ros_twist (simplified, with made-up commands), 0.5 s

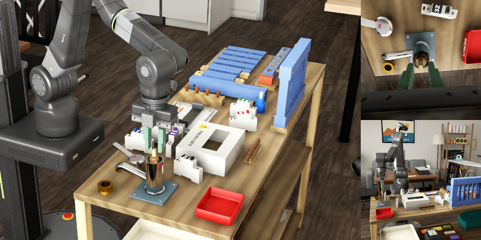R 546 -238 996, -1 0 -100, 100 1 -1, 27. Base. Camera 1131 -1415 1773, -35 81 -47, 91 41 2

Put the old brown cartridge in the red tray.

twist: {linear: {x: 0.000, y: 0.000, z: -0.028}, angular: {x: 0.00, y: -0.01, z: 0.01}}
gripper: {position: 0.000}
cmd_vel: {linear: {x: 0.000, y: 0.000}, angular: {z: 0.000}}
